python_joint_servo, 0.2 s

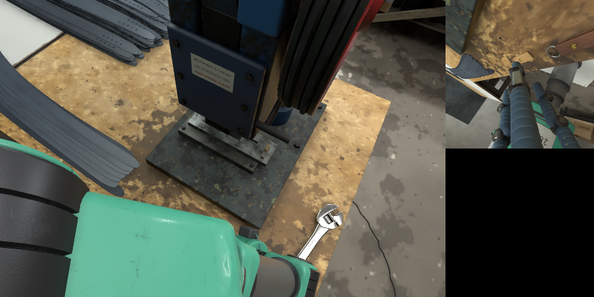R joints 8 27 48 75 28 74 -70, 564 62 87, -52 54 -66, 45 -49 -75, 46. Torso joints 164. Camera 555 -105 858, 15 49 -86, 97 -23 4
arm.servo_j([0.139, 0.478, 0.838, 1.308, 0.497, 1.286, -1.227])
arm.gripper.move(0.046)
torso.move(0.164)

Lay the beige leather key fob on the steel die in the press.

arm.servo_j([0.154, 0.537, 0.832, 1.263, 0.485, 1.305, -1.268])
